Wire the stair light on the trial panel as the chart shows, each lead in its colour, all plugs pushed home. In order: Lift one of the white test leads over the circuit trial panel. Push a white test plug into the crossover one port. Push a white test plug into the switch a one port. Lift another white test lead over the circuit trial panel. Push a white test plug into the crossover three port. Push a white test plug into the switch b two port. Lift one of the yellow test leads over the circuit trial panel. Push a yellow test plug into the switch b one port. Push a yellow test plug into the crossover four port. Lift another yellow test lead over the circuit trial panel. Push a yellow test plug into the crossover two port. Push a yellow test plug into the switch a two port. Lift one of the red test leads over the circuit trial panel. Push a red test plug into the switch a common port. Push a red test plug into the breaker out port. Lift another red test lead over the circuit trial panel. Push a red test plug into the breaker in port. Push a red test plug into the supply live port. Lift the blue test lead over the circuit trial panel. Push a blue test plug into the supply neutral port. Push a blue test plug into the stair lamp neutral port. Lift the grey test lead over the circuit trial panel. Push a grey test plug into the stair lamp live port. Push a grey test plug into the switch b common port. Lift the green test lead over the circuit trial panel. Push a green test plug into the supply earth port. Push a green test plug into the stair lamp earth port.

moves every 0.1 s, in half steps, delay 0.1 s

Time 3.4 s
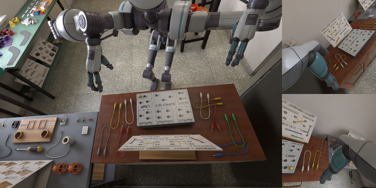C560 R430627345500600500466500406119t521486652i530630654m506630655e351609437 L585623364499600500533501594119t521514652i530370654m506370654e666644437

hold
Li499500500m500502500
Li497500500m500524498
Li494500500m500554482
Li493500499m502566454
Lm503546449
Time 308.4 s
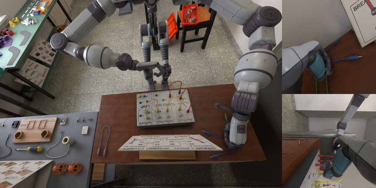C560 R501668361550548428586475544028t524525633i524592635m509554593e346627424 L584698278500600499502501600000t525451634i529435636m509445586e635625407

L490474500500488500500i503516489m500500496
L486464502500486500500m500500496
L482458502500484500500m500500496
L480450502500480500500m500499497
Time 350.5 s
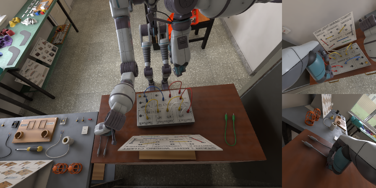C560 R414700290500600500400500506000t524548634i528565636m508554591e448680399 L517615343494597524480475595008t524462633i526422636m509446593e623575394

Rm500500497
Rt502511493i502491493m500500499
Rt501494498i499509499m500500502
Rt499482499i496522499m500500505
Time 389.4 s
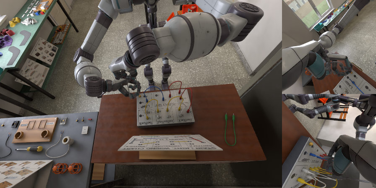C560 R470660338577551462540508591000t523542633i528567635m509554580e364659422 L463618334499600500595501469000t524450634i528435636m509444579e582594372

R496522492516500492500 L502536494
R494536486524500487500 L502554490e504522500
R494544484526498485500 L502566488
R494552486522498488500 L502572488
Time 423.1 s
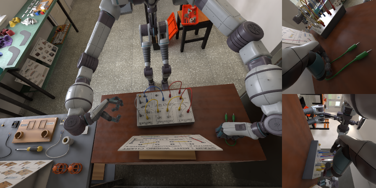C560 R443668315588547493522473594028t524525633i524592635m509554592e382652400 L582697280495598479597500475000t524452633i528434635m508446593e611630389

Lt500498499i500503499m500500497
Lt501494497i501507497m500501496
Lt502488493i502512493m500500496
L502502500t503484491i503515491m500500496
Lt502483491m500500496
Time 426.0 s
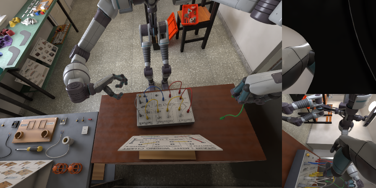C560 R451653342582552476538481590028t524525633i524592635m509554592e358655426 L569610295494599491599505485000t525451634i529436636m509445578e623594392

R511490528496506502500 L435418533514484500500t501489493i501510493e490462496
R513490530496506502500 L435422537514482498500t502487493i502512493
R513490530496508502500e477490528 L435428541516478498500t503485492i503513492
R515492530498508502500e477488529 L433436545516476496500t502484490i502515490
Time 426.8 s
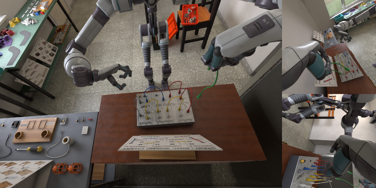C560 R456650353577554465549487586028t524525633i524592635m509554592e350652438 L542580312497599511599501516000t524450634i528436636m509445578e619580390

R517500524496510504500 L439476549514466492500e504470508
R516500522496508504500 L443484549514466490500e502468508
R518502520496508502500 L445494545514466490500
R516500516496510502500 L445498543514466490500
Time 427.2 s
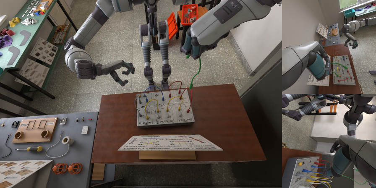C560 R460650358573554458555491583028t524525633i524592635m509554592e346650443 L529576323501598522592491539000t524450634i528436636m509445578e619574391

R518504514496510504500 L449510539514464490500
R518504512496510504500 L451512539512464488500
R518504510496508504500 L453516535510464488500
R518504508496508504500e498498502 L453522533510466488500e492476502
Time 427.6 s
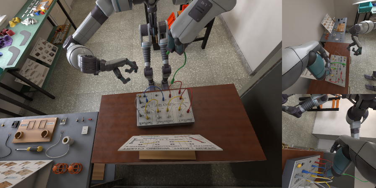C560 R463650360568555451561495579028t524525633i524592635m509554592e344648446 L518576332501595532578479559000t524450634i528436636m509445578e618569392

R516506502496510502500e494494504 L457526529510466488500e490476502
R516508498496510502500 L457532527508464488500e488482498
R516508494496510504500 L459536525508464488500e486486496
R520510492496510504500 L462540521508464488500e484482496
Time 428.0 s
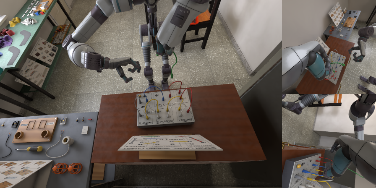C560 R467652361563555445566498575028t524525633i524592635m509554592e343647447 L509582338501592539558468575000t524450634i528436636m509445578e615565391

R520512486496510504500 L466546517508464488500
R518512484496508502500 L464546515506464488500
R518514482498508502500 L466552515506464488500
R520514482496508504500 L466554513504464488500
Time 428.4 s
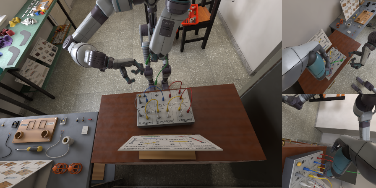C560 R471654358558555440571502570028t524525633i524592635m509554592e345649445 L501591343497589545534459585000t524450634i528436636m509445578e611562390

R520514482496508504500 L468556511504464488500
R520514480 L472560509504466488500e472492487
R518516480 L474554509504470488500e470490487
R516514482 L476550509504474490500e474498487
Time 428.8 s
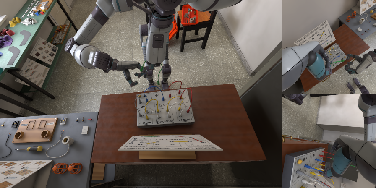C560 R474657354554555436575505566028t524525633i524592635m509554592e348652441 L494603345493588547508454588000t524450634i528436636m509445578e606561387

R510510486500502500500 L478544508504478492500e476502487
R508508492 L482542506502480494500e478500490
R504500496 L486530504502484494500e480496492
L490528506502488496500t503483490i503515490e486506492
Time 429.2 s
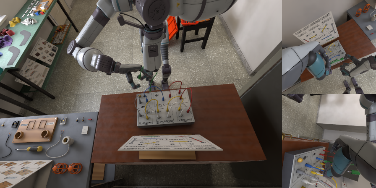C560 R477659351553555435575505566028t524525633i524592635m509554592e351654438 L489612346490587548490451587000t524450634i528436636m509445578e600560384

L492522504500492496500t502487493i502512493
L496514500500494498500t502491495i502508495m500499499
L498504500i501508495m500499500
hold
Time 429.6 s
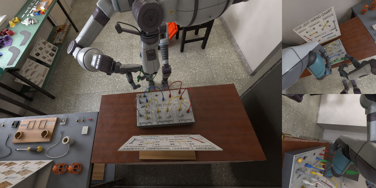C560 R477659351553555435575505566028t524525633i524592635m509554592e351654438 L488617347489587548482451585000t524451635i529436636m509444578e598561383

hold
hold
hold
hold
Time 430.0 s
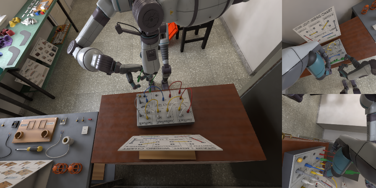C560 R477659351553555435575505566028t524525633i524592635m509554592e351654438 L488617347489587548482450585000t523451634i528436636m509444578e598561383

hold
hold
hold
hold
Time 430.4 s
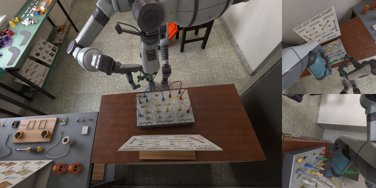C560 R477659351553555435575505566028t524525633i524592635m509554592e351654438 L488617347489587548482450585000t523451634i528436636m509444578e598561383

hold
hold
hold
hold
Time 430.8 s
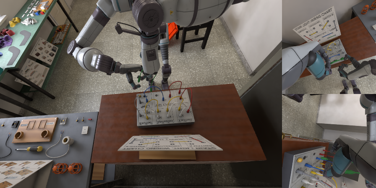C560 R477659351553555435575505566028t524525633i524592635m509554592e351654438 L488617347489587548482450585000t523451634i528436636m509444578e598561383

hold
R504504498500502500500
R524520493498514502500t500503500i501496500
R546536483494524504500t500505500i501495500
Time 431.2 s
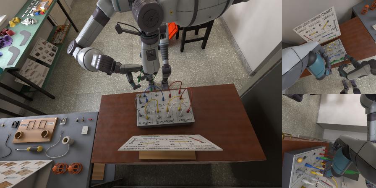C560 R478660351552555435576505565027t524525633i524592635m509554592e351655438 L488617347489587548482450585000t523451634i528436636m509444578e598561383

R559536467494524504500i501495500
R555524457496518502500t499503500i500495500
R535512467t499502500i500495500
Rt500502500i500495500
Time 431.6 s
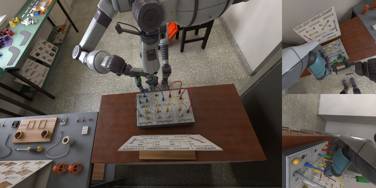C560 R488666344541553426584508553019t524530633i525585635m509554592e358661433 L488617347489587548482450585000t523451634i528436636m509444578e598561383

Rt500503500i500495500
R500498502t500503500i500495500
Rt500503500i500495500
Rt500503500i500495500
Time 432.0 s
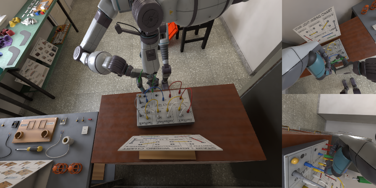C560 R489666343541553426585509553012t524534633i526579635m509554592e360662431 L487617347489587548482451585000t523451634i528436636m509444578e598561383

Rt500503500i500495500
Rt500503500i501495500
Rt500504500i501495500
Rt500504500i501495500
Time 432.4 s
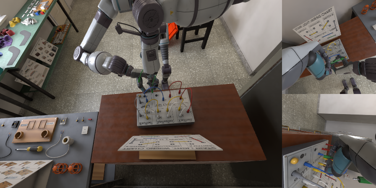C560 R489666343541553426585509553006t524537633i527572635m509554592e360662431 L488617347489587548482450585000t523451634i528436636m509444578e598561383

Rt500504500i500495500
Rt500504500i500495500
Rt500503499i500497498
Rt501509496i502492495m500500497
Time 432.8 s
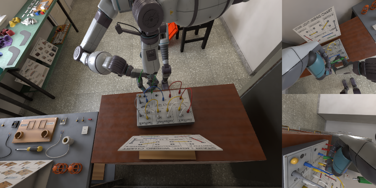C560 R489666343541553426585509553000t524540634i527568636m509554592e360662431 L488617347489587548482450585000t523451634i528436636m509444578e598561383

Rt502514492i503487491m500499496
Rt502515492i503486491m500500496
Rt503516493i503485492m500500496
Ri502485492m500500496
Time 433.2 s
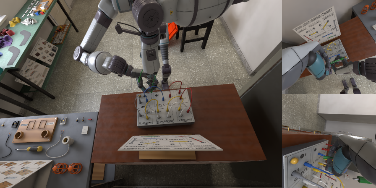C560 R489666343541553426585509553000t524542632i528567634m509554588e360662431 L488617347489587548482450585000t523451634i528436636m509444578e598561383

Rm500500496
Rm500500496
L502502500
R504506502502496494500m500500496 L506512500
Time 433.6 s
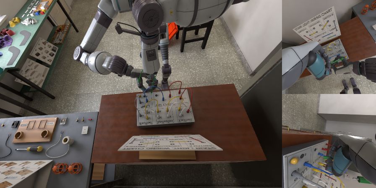C560 R489666343541553426585509553000t524542633i529567635m509554583e360662431 L488617347489587548482450585000t523451634i528436636m509444578e598561383

R510510502504490488500 L512524500
R518516504508482480500 L516538500
R520520502509480476500t503517492m500502499 L520546498
R518528502508482478500 L522552498
